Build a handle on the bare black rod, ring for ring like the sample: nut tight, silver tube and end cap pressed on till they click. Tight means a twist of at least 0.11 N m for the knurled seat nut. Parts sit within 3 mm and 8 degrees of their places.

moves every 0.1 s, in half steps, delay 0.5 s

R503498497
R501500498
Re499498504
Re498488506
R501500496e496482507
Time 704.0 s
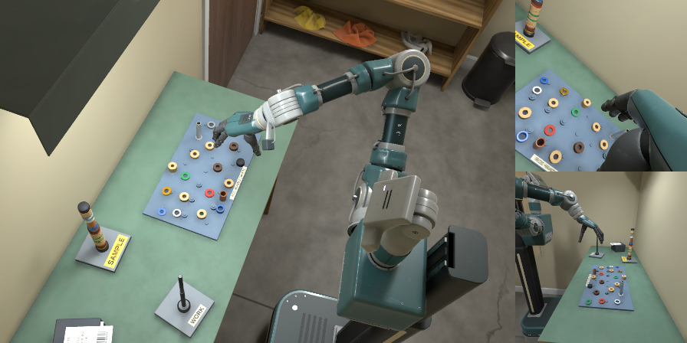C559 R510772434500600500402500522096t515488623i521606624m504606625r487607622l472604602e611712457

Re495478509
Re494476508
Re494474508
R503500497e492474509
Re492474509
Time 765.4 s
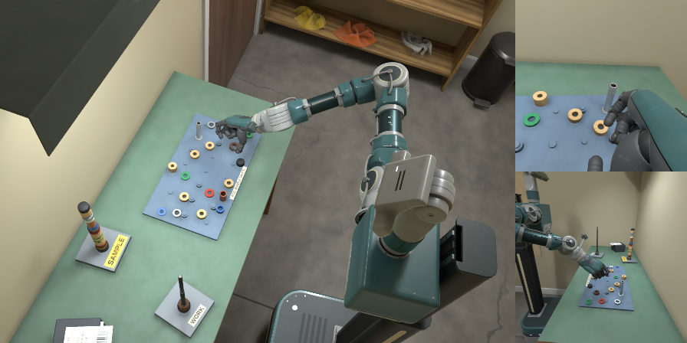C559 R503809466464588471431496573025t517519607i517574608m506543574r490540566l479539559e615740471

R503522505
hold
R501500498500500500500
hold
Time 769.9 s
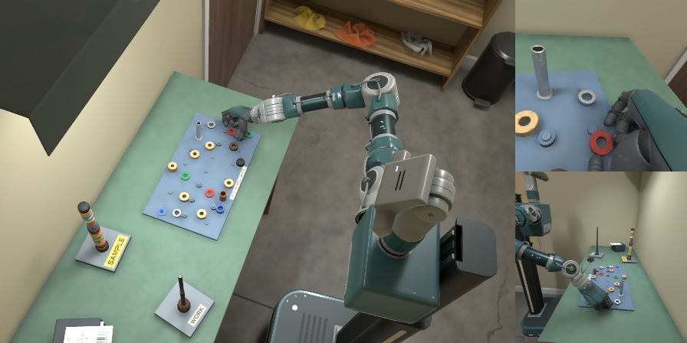C559 R505831490467591476442500581024t517520606i517574607m506543574r490540566l479539559e610751472

R503504497
hold
hold
R503504497502500501500
R504502495503498505500i499501501
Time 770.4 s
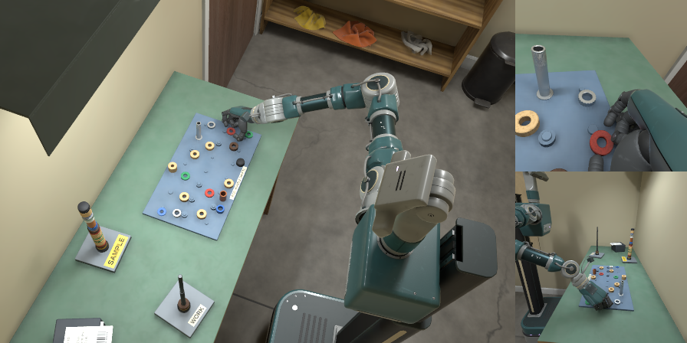C559 R505831490467591476442500581024t516520606i516574607m506543574r490540566l479539559e610751472

R504502495502500510500
R504500495502500510500
R504500495502500510500
R503500497502500510500t499499501i500500499
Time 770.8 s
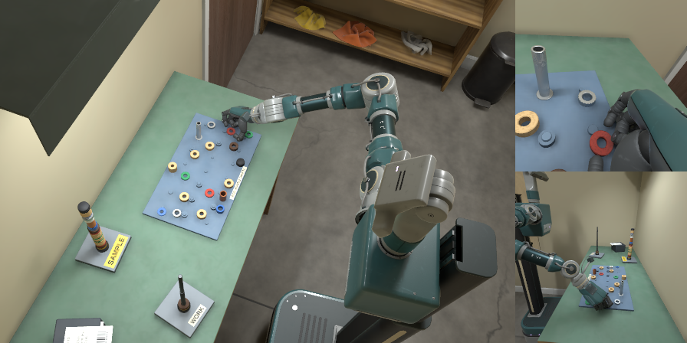C559 R505831491466591476442500581024t517519606i516574607m506543574r490540566l479539559e610751472

R503500497502500510500
R504500495504498508500
R502502494
R501504496500500503500
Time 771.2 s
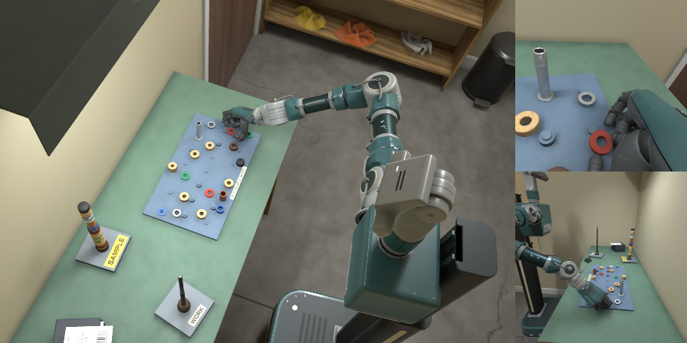C559 R505831490461590478442495581024t517520606i516575608m506543574r490540566l479539559e611750472

Rt498498501
Rt498497501
hold
Rt500503500i501495500
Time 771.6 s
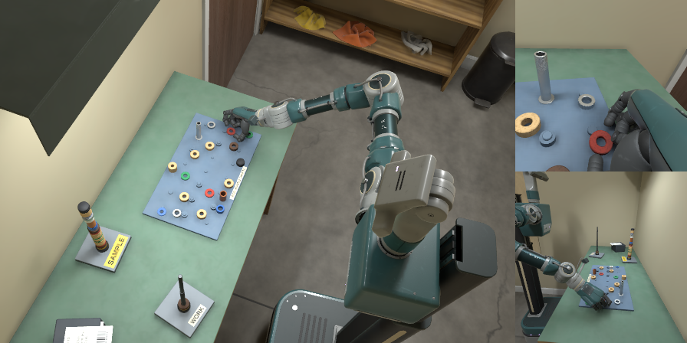C559 R505830490456588479441490580023t517521606i516575607m506543574r490540566l479539559e612749472

Rt500509500i501489500
Rt499500500i500499500r500500499
Rt499503500i500497499m500500497r500500498l500500498
Rt500505499i501496498r500500497
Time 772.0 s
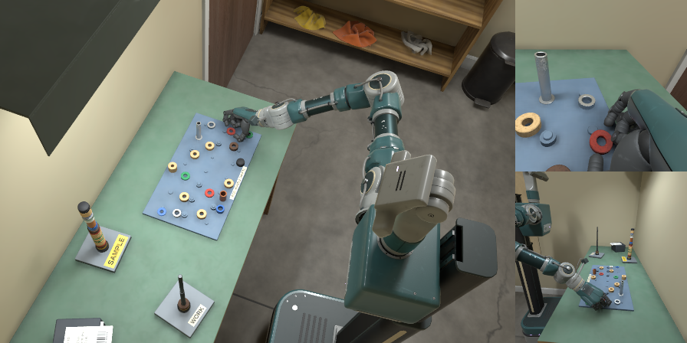C559 R505830490456587479442490581023t517521606i516575607m506543574r490540566l479539559e612749472

Rm500500497r500500497l501500497
Rt500505499i501495499m500500497r500500497
Rt499505499m500500497r500500497l501501498
Rt499506499m500500497r500500497l500500498
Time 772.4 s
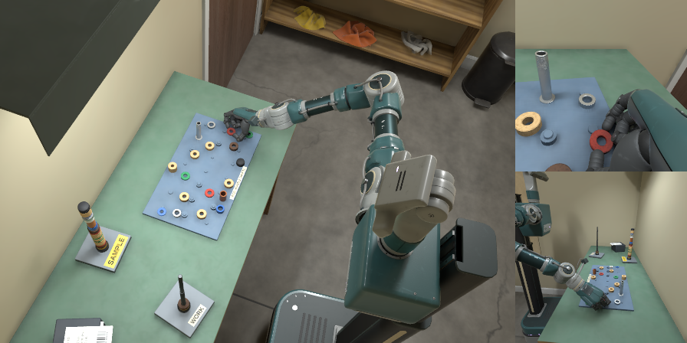C559 R505830490456587479442490581016t518525606i517569608m506543574r490540566l479539559e612750472

Ri501494498m500500497r500500497l500500498
Rm500500497l500500498
Rm500500497r500501497l500501498
hold
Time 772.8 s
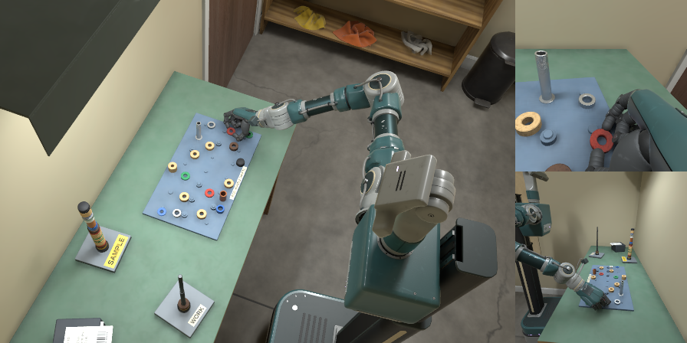C559 R505830490456587479442490581014t518526606i518567607m506543570r490540562l479539556e612750472

Rt500506498m500501498l500501498
R501498498m500501498r499501499
R501486498
R500468497500496500500t499505498i500495498m500501499r499501499l500501499
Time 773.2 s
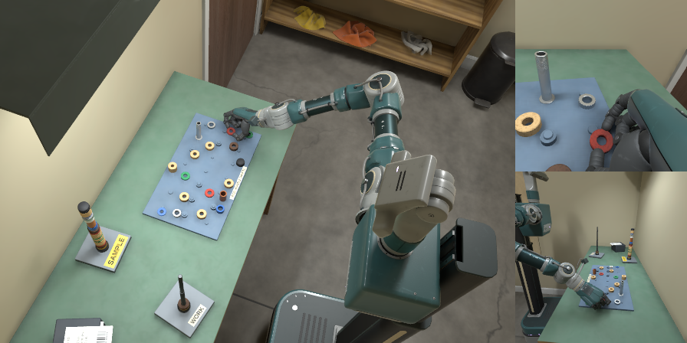C559 R505830490455587479442489581014t518527606i518567607m506543566r491540559l479540553e612750472

R498446496501492498500t500503499i500497499r500501499l500501500
R495436478501488498500t500502499i500498500m500500502r500501501l500500501
R491436445501482498500m500499503r500500502l501499502
R487442416503480497500l501499502
R484450401501478496500r500499502
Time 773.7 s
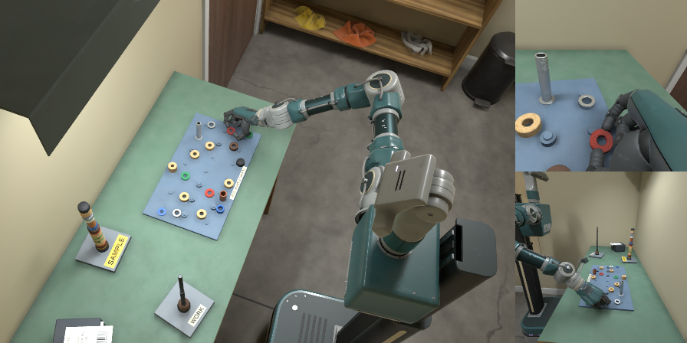C559 R505829490456587479442490581014t518527606i518567607m506545563r490542557l478541551e612749472

R481454395500478497500t500503499i500497499r500500501
R481456395500478497500
R482456394501480496500t500504498i501496498m500500499r500501498l500500499
R482456394501480496500t500505498i501495498m500501498
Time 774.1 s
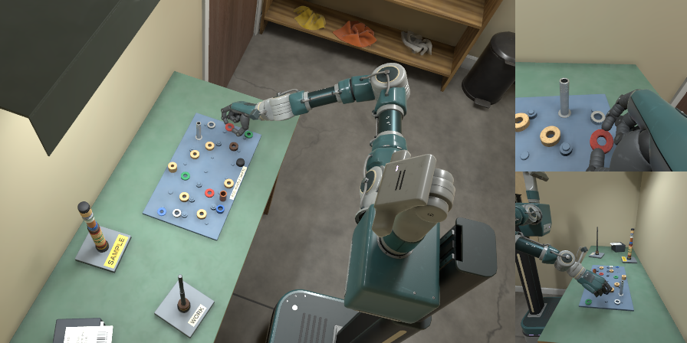C559 R504817483459588476433490574014t518527606i517567608m506544565r490542558l478541552e614742471

R479456394500478497500r500501498l500501498
R481456395501478498500i501494498m500501498
R481456395501478498500t501507498i501493498r500500499
R480456392501478496500
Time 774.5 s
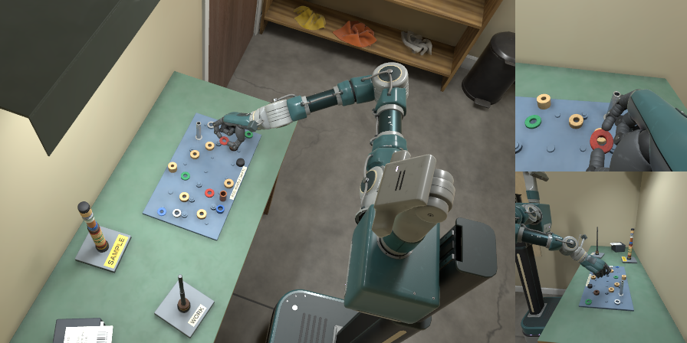C559 R500807462466589471423491563014t518527606i517567608m506544566r490542559l479541553e614741472

R479456394501478496500
R479456394501478496500
R481456395500480497500e414548481
R480456392500480497500e406538476
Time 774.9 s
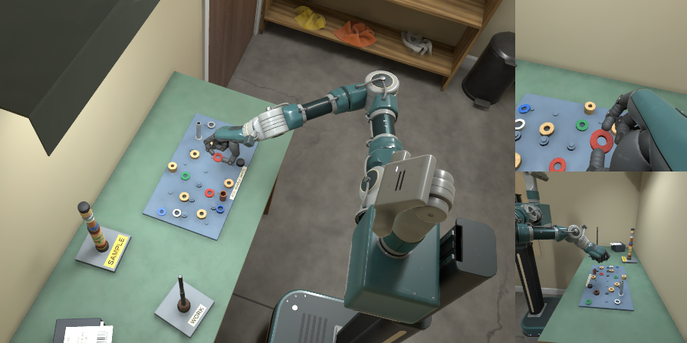C559 R496798440473590467414492550014t517527606i517567608m506545563r490543557l478542551e609750472

R482454394503478497500
R482456394503478497500
R482456394503480497500
R482456394500480497500t500506498i501495498
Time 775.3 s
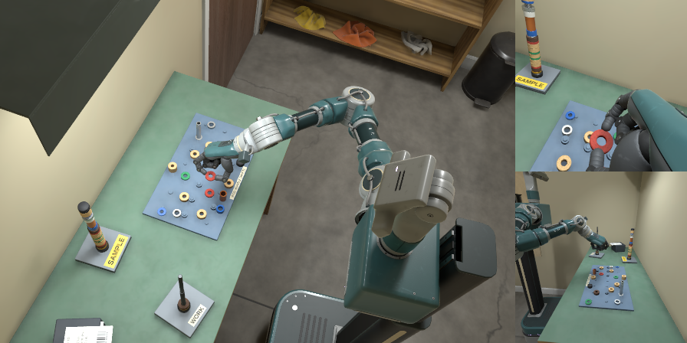C559 R491789418481591464407495536014t518527607i517567608m506545563r490543556l478542551e595765470

R482456394500478497500t500504498i500497498
R482456394501478496500t500503499m500499502r500500501l500499501
R480458392503478497500i500497499m500499503r500499502l501499502
R480464392501480498500
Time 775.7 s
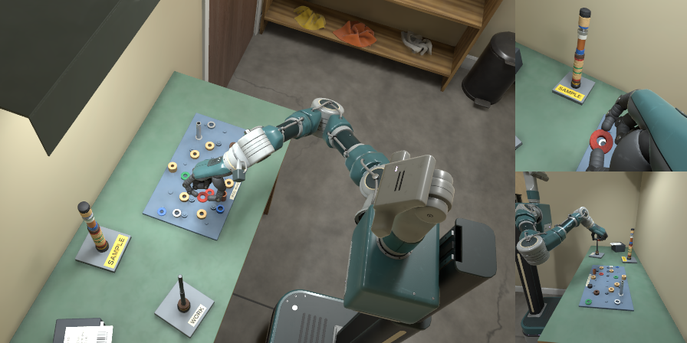C559 R487780396489592463402497522014t518527607i517567608m506545563r490543556l478542551e573772463

R482472394500480497500m500500502r500499502
R485480396500480497500e436478433
R486488410501484498500
R490494434501488498500l500500501
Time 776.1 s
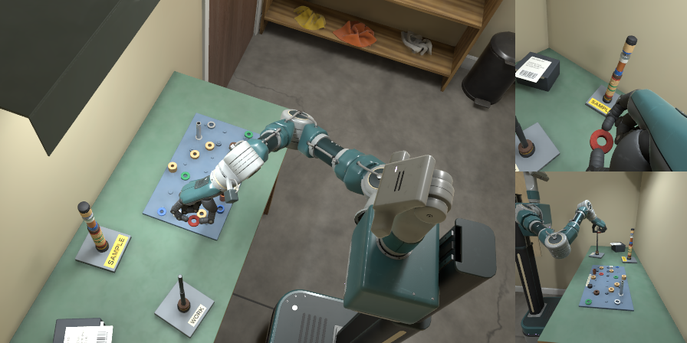C559 R483771375497593462400500507014t518527606i517567608m506545564r490543557l478541551e551772452

R495498462
hold
hold
hold
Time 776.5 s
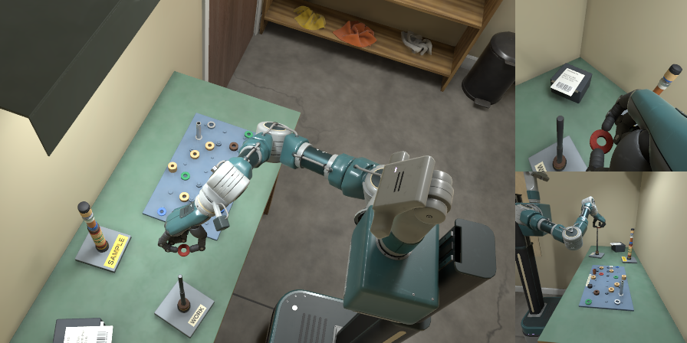C559 R479766353505593463400502492014t518527607i517567608m506544566r490541559l479541553e534767437

hold
R503498481
R504496467
R505498463
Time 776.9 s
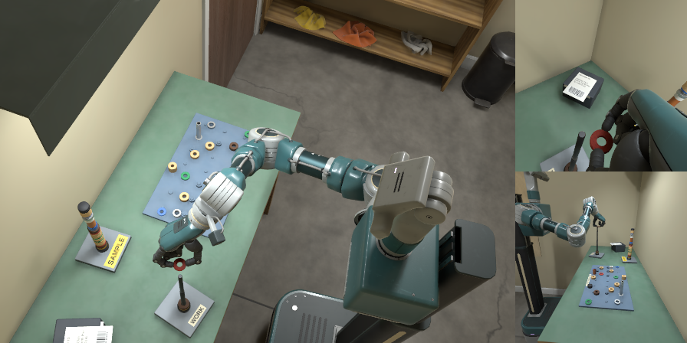C559 R478766346507593463401503488014t518527607i517567608m506544566r490541559l479541554e529766430

R506502468
R504510480
R502516491
R501528498
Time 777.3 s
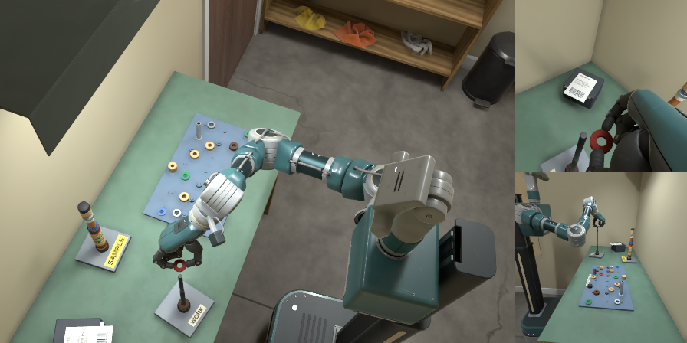C559 R478766344507593463401503488014t518527607i517567608m506544566r490541559l479541554e527765428

R501538498
R501554498
R503568497
R503578497
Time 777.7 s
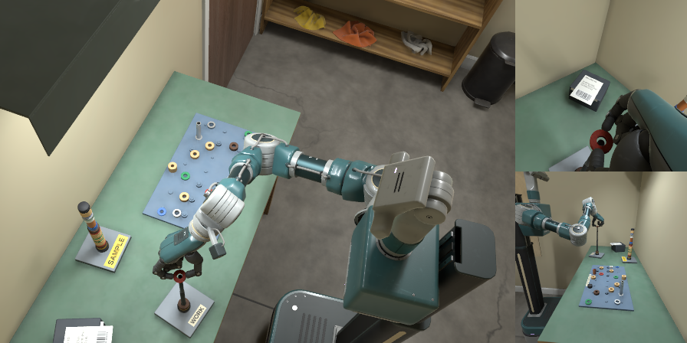C559 R478767339507593463401503488014t518527607i517567608m506544566r490541559l479541554e526766426

R501580498
R503570500
R503556500
R503540497
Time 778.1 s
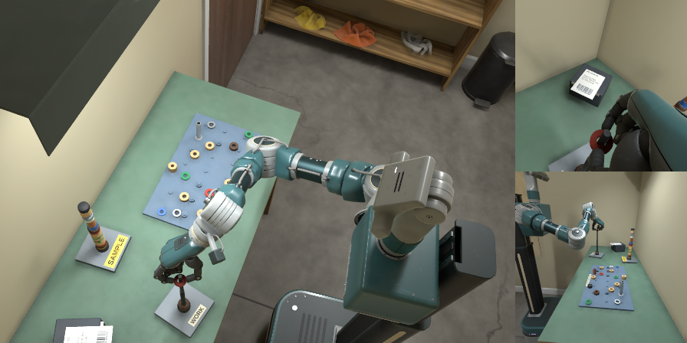C559 R478776340507593463401503488014t518527607i517567608m506544566r490541559l479541554e528770427

R500528497
R501514498
R501506498
hold
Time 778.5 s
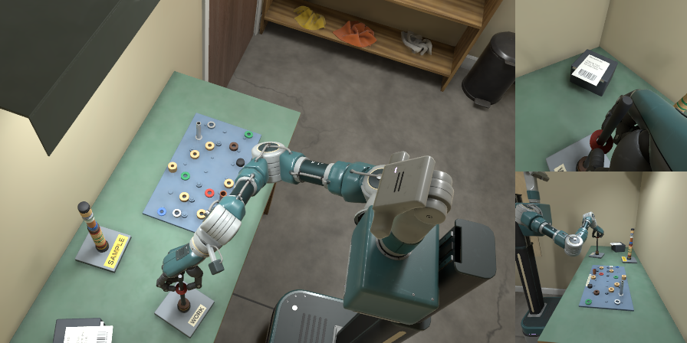C559 R478792340507593463401503488014t518527607i517567608m506544566r490541559l479541554e534780428

R503500497500498500500
hold
R501498498
R501500498
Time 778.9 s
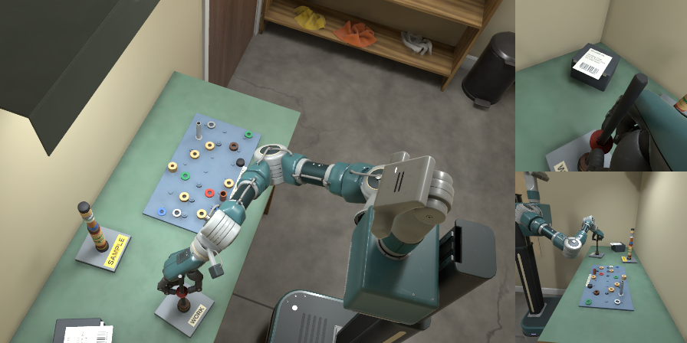C559 R478797340507593463401503488014t518527607i517567608m506544566r490541559l479541554e536783429

R501512498
R501526498
R501544498e513516506
R501556498e519522505
R501564498e522526502
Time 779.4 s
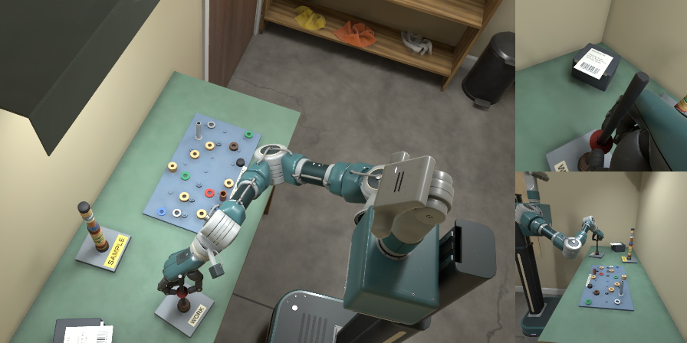C559 R478797340507593463401503487014t518527607i517567608m506544566r490541559l479541554e536783429

R503566497e523528501
R503562497e520526501
R501552498
R501538498
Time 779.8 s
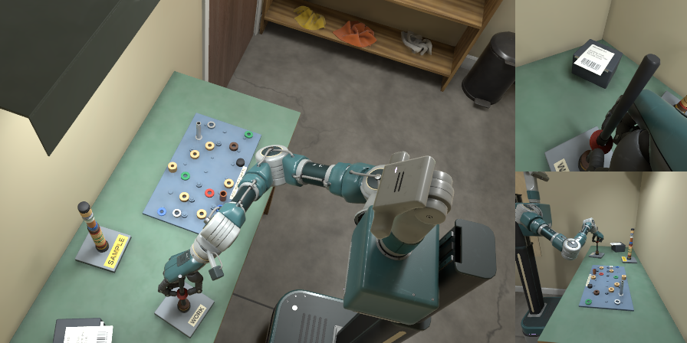C559 R478802340507593463401503487014t518527607i517567608m506544566r490541559l479541554e538785429

R501524498t500503499i500498499
R501512498t500501500i500499500
Rt500499500i500501500
Rt500498500
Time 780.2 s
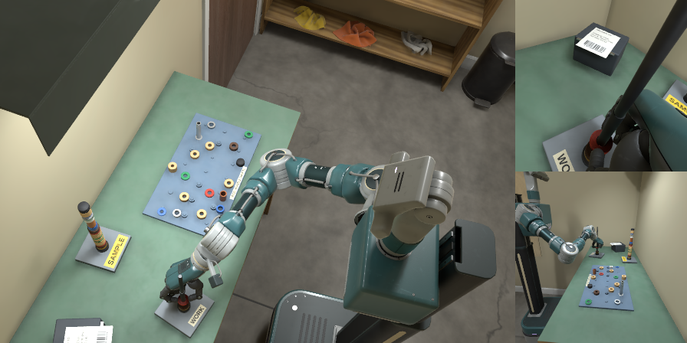C559 R478816340507593463401503487014t518527607i517567608m506544566r490541559l479541554e542791429

Rt500497500i500502500
Ri500503500
Rt499496500i499504500
Rm500499504r500500502l500499502
